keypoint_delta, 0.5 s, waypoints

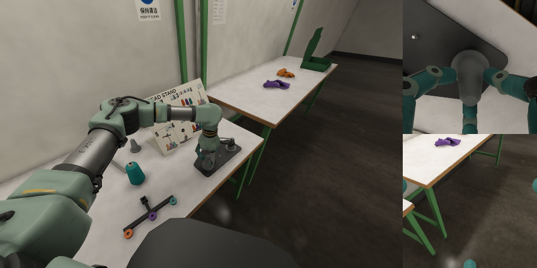R 566 235 216, 27 34 90, 78 47 -42, 142, tips 0 -82 147, 71 41 147, -71 41 147. L 32 525 443, 0 100 0, 27 0 -96, 35, tips 0 25 146, 22 -13 146, -22 -13 147. Base. Head 15 40. Camera 591, 0 65 76, 100 0 0

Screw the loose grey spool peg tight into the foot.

R500500500t500500500 L500500500497500511502500490t500495500i496502500m505503500 B500500500
